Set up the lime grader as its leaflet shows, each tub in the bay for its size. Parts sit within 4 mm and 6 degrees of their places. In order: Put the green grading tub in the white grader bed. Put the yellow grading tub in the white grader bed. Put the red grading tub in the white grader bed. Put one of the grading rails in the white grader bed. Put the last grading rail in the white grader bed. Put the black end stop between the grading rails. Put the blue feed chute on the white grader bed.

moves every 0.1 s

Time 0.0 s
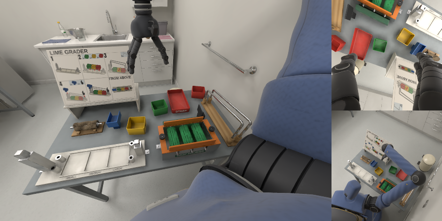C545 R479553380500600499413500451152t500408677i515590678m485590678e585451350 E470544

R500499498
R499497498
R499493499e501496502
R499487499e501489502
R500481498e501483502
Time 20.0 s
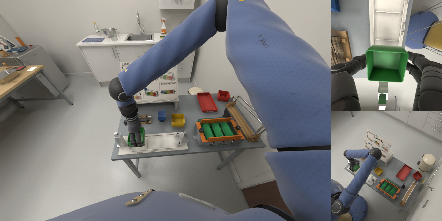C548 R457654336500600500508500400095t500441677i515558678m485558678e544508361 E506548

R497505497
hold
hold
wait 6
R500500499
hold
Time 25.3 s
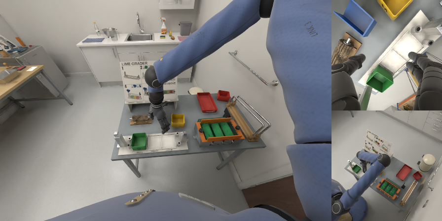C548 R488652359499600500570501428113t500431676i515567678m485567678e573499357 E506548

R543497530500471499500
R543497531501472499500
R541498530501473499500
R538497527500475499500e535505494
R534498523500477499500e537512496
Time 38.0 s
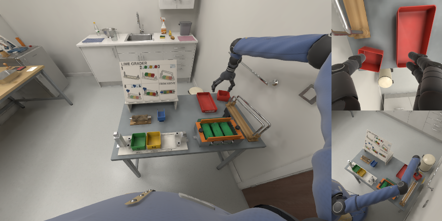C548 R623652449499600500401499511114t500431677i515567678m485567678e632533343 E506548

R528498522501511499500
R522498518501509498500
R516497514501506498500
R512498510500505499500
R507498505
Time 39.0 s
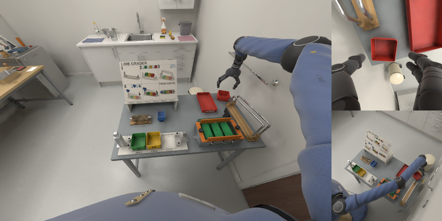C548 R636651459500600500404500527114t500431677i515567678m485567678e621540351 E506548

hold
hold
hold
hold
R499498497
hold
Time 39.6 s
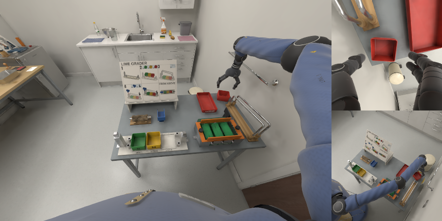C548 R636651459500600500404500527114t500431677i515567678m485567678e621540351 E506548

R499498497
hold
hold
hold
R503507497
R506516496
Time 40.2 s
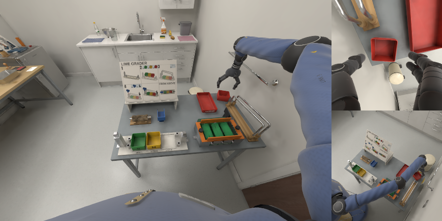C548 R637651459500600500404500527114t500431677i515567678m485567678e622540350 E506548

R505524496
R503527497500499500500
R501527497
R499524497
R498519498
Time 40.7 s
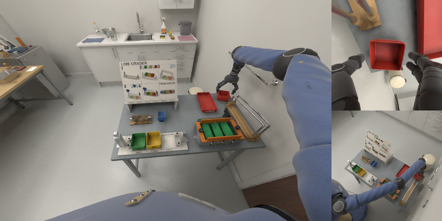C548 R639667458500600500403500526114t500431677i515567678m485567678e620550352 E506548

R498517498
R499513498
R499509497
R499503497
hold
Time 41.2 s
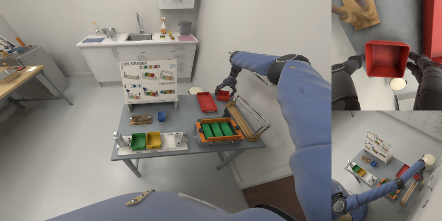C548 R639674458500600500403500526114t500431677i515567678m485567678e619555352 E506548

R499498498
hold
hold
hold
Rt500510500i500493500m500493500
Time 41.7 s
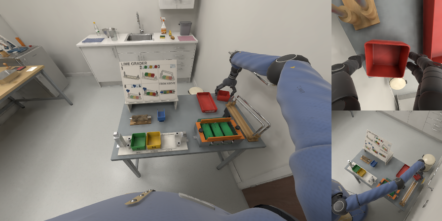C548 R639674458500600500403500526113t500431677i515567678m485567678e619555352 E506548

Rt500513500i500489500m500489500
Ri500489500m500489500
Rt500499500i500500499m500499500
Rt500506500i500495500m500496500
Rt500516499i500489500m500489500
Rt500521499i500485500m500485500
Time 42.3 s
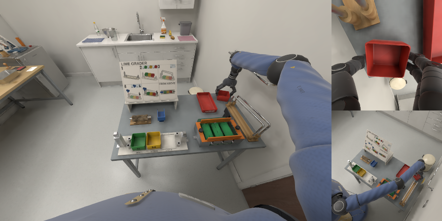C548 R639674458500600500403500526096t500441677i515559678m485559678e619555352 E506548

hold
R499493497t500523498i500481499m500481499
R499483497e494495503
R498471496t500522498m500482499e497486501
R496461495t500521498i500483499m500483499e499481500
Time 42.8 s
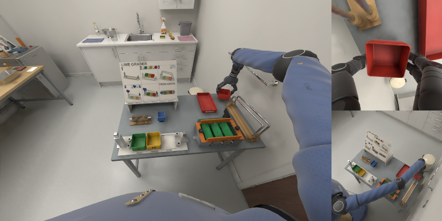C548 R639669458500600500403500526094t500442677i515558678m485558678e621551351 E506548

R494454494500499500500t500519498i500484499m500484499e500476498
R492450491499497500500t500518499i500485500m500485500
R488448488499495500500i500486500m500486500
R483448485499494500500t500517499i500487500m500487500
R479453480499492500500t500516499
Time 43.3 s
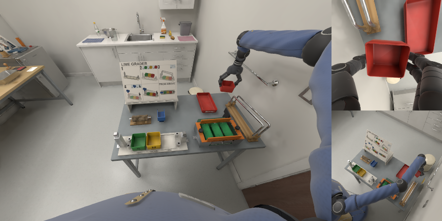C548 R633640453501600501402500518094t500441677i515558678m485558678e629531345 E506548

R474457476499490500500
R469463472499488501500e512472484
R464470469499486501500
R461478467499485500500
R460484466499484500500
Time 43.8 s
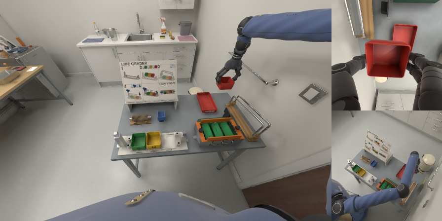C548 R615624438501600501400501493095t500441677i515558678m485558678e640514333 E506548

R458492465498484501500
R458497464498484501500
R457500464499483501500e506495493
R457501464499483501500e505496494
R457502463499483501500e503497496
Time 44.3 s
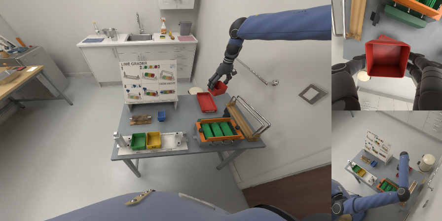C548 R593623419501600501407501463095t500441677i515558678m485558678e645509327 E506548

R458503463499484501500
R458503464499484501500
R457503465499483500500
R457503464499483500500e494497504
R457502464499484501500e494497504
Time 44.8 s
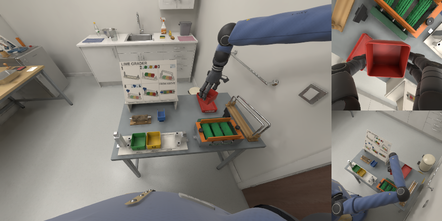C548 R571625400501600501422501437095t500441677i515558678m485558678e644507326 E506548

R458502464499484501500e493499506
R458503464499483501500e490499508
R458503464499483501500
R458503464499484500500
R458503464499484500500
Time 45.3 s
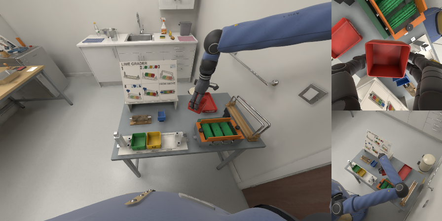C548 R549627381501600500445501416095t500441677i515558678m485558678e639504330 E506548

R458503464499483501500e483498512
R458503464499483501500
R458503465499484501500
R459505465499484500500
R459507465500484500500e472501518
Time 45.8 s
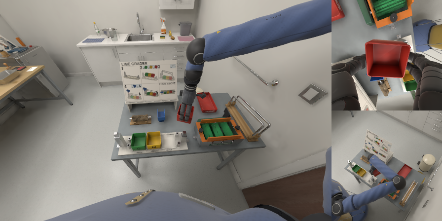C548 R528630363501600500474500404095t500441677i515558678m485558678e626503339 E506548

R459511465500484501500e470503518
R459513465499484501500e468507520
R462518467499485500500e466513522
R464524469499486500500e465518523
R469531474500488501500e468523521
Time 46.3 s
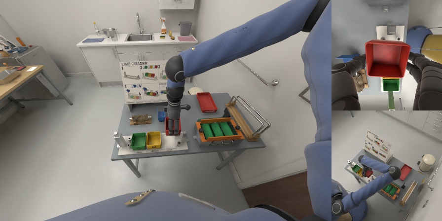C548 R508641345501600499501499400095t500441677i515558678m485558678e606506351 E506548

R477536480500491501500e474529519
R486538487500495501500e483532515
R493537494500498501500e491531511
R498532498
R499526498
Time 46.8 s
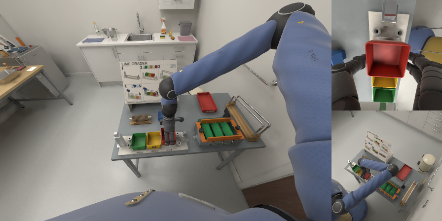C548 R503660341500600499508499400095t500441677i515558678m485558678e595521359 E506548

R499520499500500500500
R499515499
R499509499
hold
hold
hold
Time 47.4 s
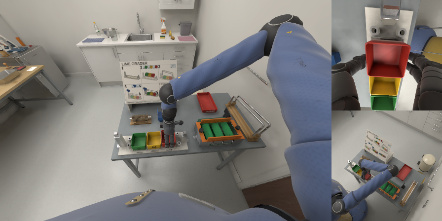C548 R503666341500600499508499400095t500441677i515558678m485558678e595528361 E506548

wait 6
R499500501
hold
R499499500
hold
hold
R499500499
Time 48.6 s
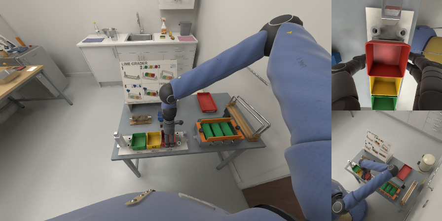C548 R503667341500600499508499400095t500441677i515558678m485558678e595528361 E506548

R500501499
R500502499
R499503499
R499504499
R499504499
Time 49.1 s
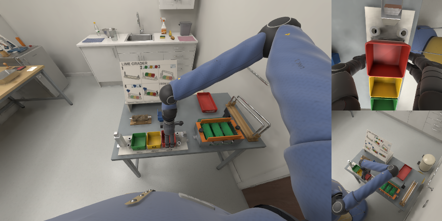C548 R503669341500600499508499400095t500441677i515558678m485558678e595529361 E506548

R499504499
R499504499
R499502499
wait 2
Rt500512500i500490500m500491500
Rt500504500i500497500m500497500
R499498499t500499500i500501500m500501500
Rt500498500i500502500m500502500
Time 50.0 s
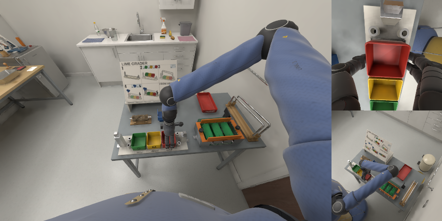C548 R503670341500600499508499400097t500440677i515559678m485559678e595531361 E506548

R498497499t500497500i500503500m500503500
R498496499t500496500i500504500m500504500
R499492499e504493498
R500489499t500497500i500502500m500502500e505490497
R499484499t500499500e506488497
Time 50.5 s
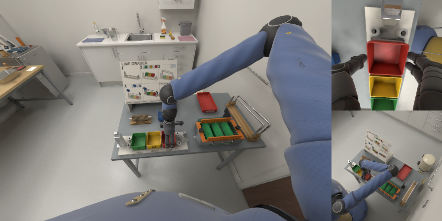C548 R503667341500600499508499400105t500435677i515563678m485563678e595528360 E506548

R499481499e506487496
R499481499e506486496
R499483499
R499488500
hold
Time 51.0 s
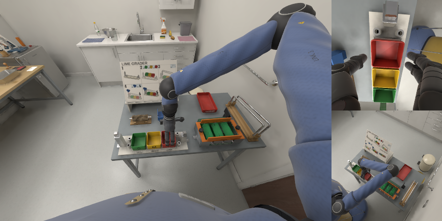C548 R503659341499600499508499400106t500435677i515563678m485563678e596521359 E506548

hold
R502489500500499500500t500505500i500496500m500496500
R506478501500497500500t500513500i500488500m500489500
R517472504500494499500t500512500i500488500m500489500
R527471508499491499500i500488500m500488500e532475481
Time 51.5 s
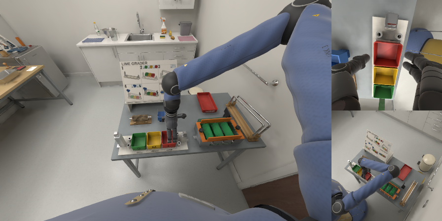C548 R507651342500600499513499401087t500445677i515554678m485555678e601515355 E506548

R537472511499488498500t500504500i500488500m500488500
R543476513499486498500t500503500i500488500m500488500
R546480514498485498500t500507500i500488500m500488500
R548482515498485497500t500511500i500488500m500488500e540485473
R548485515498485497500t500512500i500488500m500488500e536486473
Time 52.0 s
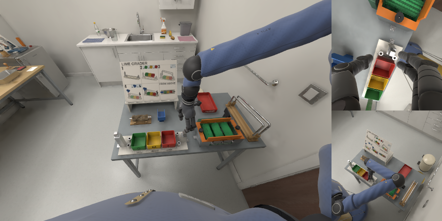C548 R530640350503600497538496408062t500454677i515538678m485538678e623505342 E506548

R548486515498484497500t500512500i500488500m500487500e536488472
R548488515498484497500t500512500i500488500m500487500
R549488515498484497500t500512500i500495500m500494500
R549489516498484497500t500512500i500495500m500494500
R549489515498484498500t500503499i500497499m500496499e527493473
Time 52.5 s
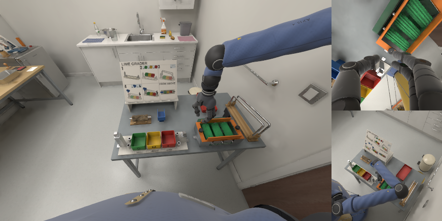C548 R554634358507600495561492421031t500471677i515525678m485524678e641501327 E506548

R549489515498484498500t500507497i500490497m500490497
R549489514498484497500t500502499i500499499m500498499
R549489515498484497500t500509498i500496499m500496499
R549489515497484497500t500512497i500494498m500494498e517497480
R549489515497484497500t500497501i500503501m500502501e514495481
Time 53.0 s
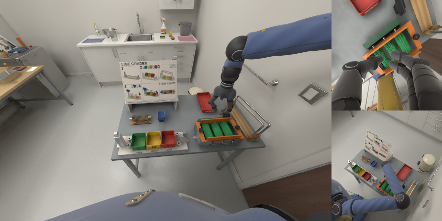C548 R585629367511599493583487446012t500482674i515517676m485516676e653498313 E506548

R549489516497484498500t500495503i500504502m500505502e513496482
R549489516497484498500e512498484
R549489515497484497500i500502501e510498487
R549490515497484497500e508497488
R549491516497484498500e506499491
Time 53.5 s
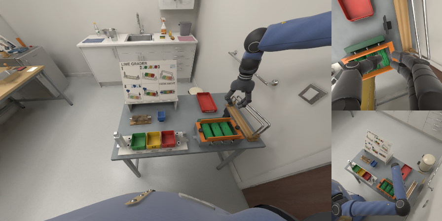C548 R612624376515598491595483475021t500477677i515521678m485521678e659496304 E506548

R549492515497485498500e505500493
R548493515497485498500
R543496514497486498500
R538499512497487498500
R532503510498489498500
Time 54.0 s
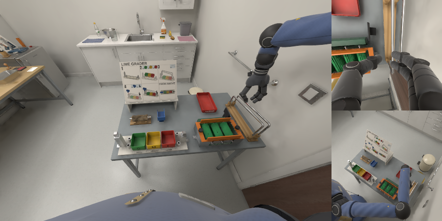C548 R637622383519598489598481502021t500477677i515521678m485521678e661496301 E506548

R526507508498492498500
R515511504499495498500e498506507
R506512502500497499500e498506507
R500507500
hold
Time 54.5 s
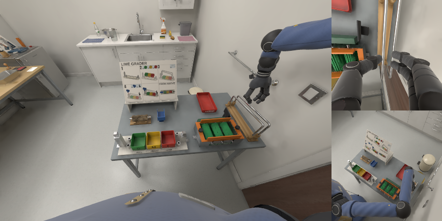C548 R645627386521597489597480511021t500477677i515521678m485521678e661498302 E506548

hold
hold
hold
R499509500
R499519500
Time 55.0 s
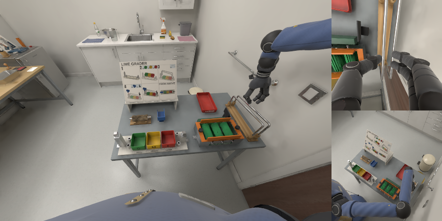C548 R645629386521597489597480511021t500477677i515521678m485521678e661499303 E506548

R500526500
R500526500
R499523499
R499519499
R499514499
